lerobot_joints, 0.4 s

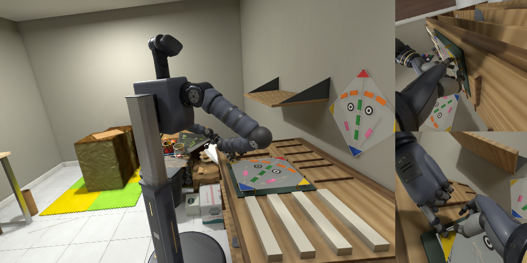R joints 1 59 -64 126 -41 -65 105, 374 -227 909, 41 5 -91, 91 -15 40, 14, tips 15 26 125, 15 68 126, 7 44 74, -10 40 66, -22 40 59. L joints 50 16 -96 87 85 -16 -122, 427 -165 907, 61 -65 -45, 78 58 23, 0, tips 33 -78 95, 24 -144 97, 5 -41 64, -10 -37 61, -22 -37 55. Torso joints 842. Base. Camera -640 -823 1427, 71 65 -27, 65 -76 -11
{"right_j1.pos": 1.1, "right_j2.pos": 59.4, "right_j3.pos": -64.0, "right_j4.pos": 126.4, "right_j5.pos": -40.9, "right_j6.pos": -65.0, "right_j7.pos": 104.6, "right_grip.pos": 15, "right_thumb_x.pos": 15.2, "right_thumb_y.pos": 26.4, "right_thumb_z.pos": 124.6, "right_index_x.pos": 15.3, "right_index_y.pos": 67.5, "right_index_z.pos": 125.9, "right_middle_x.pos": 6.7, "right_middle_y.pos": 43.6, "right_middle_z.pos": 74.1, "right_ring_x.pos": -9.7, "right_ring_y.pos": 39.9, "right_ring_z.pos": 65.7, "right_little_x.pos": -21.6, "right_little_y.pos": 39.6, "right_little_z.pos": 59.4, "left_j1.pos": 50.2, "left_j2.pos": 16.3, "left_j3.pos": -95.7, "left_j4.pos": 86.8, "left_j5.pos": 84.5, "left_j6.pos": -16.2, "left_j7.pos": -121.8, "left_grip.pos": 0, "left_thumb_x.pos": 33.0, "left_thumb_y.pos": -77.7, "left_thumb_z.pos": 94.8, "left_index_x.pos": 24.4, "left_index_y.pos": -143.6, "left_index_z.pos": 96.7, "left_middle_x.pos": 5.4, "left_middle_y.pos": -40.5, "left_middle_z.pos": 64.0, "left_ring_x.pos": -10.1, "left_ring_y.pos": -37.1, "left_ring_z.pos": 61.1, "left_little_x.pos": -22.0, "left_little_y.pos": -36.8, "left_little_z.pos": 55.4, "t1.pos": 842.1, "forward.pos": 0.0, "left.pos": 0.0, "turn_left.pos": 0.0}

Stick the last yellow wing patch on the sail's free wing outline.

{"right_j1.pos": 1.1, "right_j2.pos": 59.4, "right_j3.pos": -64.0, "right_j4.pos": 126.3, "right_j5.pos": -40.9, "right_j6.pos": -65.0, "right_j7.pos": 104.6, "right_grip.pos": 15, "right_thumb_x.pos": 14.9, "right_thumb_y.pos": 26.0, "right_thumb_z.pos": 123.9, "right_index_x.pos": 15.2, "right_index_y.pos": 67.3, "right_index_z.pos": 125.8, "right_middle_x.pos": 6.6, "right_middle_y.pos": 43.7, "right_middle_z.pos": 74.2, "right_ring_x.pos": -9.7, "right_ring_y.pos": 39.9, "right_ring_z.pos": 65.7, "right_little_x.pos": -21.5, "right_little_y.pos": 39.6, "right_little_z.pos": 59.5, "left_j1.pos": 50.8, "left_j2.pos": 16.6, "left_j3.pos": -95.6, "left_j4.pos": 88.0, "left_j5.pos": 82.4, "left_j6.pos": -16.6, "left_j7.pos": -119.0, "left_grip.pos": 0, "left_thumb_x.pos": 32.9, "left_thumb_y.pos": -77.6, "left_thumb_z.pos": 94.7, "left_index_x.pos": 25.7, "left_index_y.pos": -143.9, "left_index_z.pos": 96.4, "left_middle_x.pos": 5.4, "left_middle_y.pos": -40.5, "left_middle_z.pos": 63.9, "left_ring_x.pos": -10.2, "left_ring_y.pos": -37.1, "left_ring_z.pos": 61.3, "left_little_x.pos": -21.8, "left_little_y.pos": -36.8, "left_little_z.pos": 55.3, "t1.pos": 842.1, "forward.pos": 0.0, "left.pos": 0.0, "turn_left.pos": 0.0}
